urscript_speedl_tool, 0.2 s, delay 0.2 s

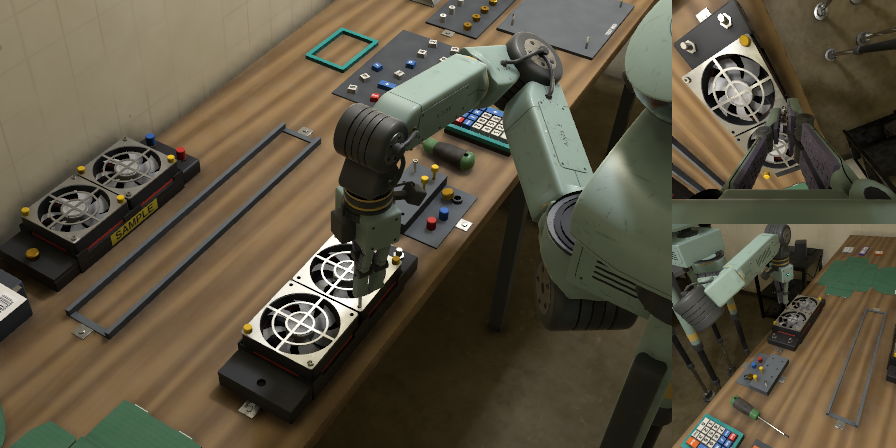R 45 907 860, 0 100 0, 49 1 -87, 8. Base. Camera 1025, 0 68 73, 100 -1 0

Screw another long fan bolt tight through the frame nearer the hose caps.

speedl(in_tool([-0.001, -0.003, 0.004, 0.00, 0.00, 0.00]), a=5)
rq_move(254)
set_base([0.000, 0.000, 0.00])
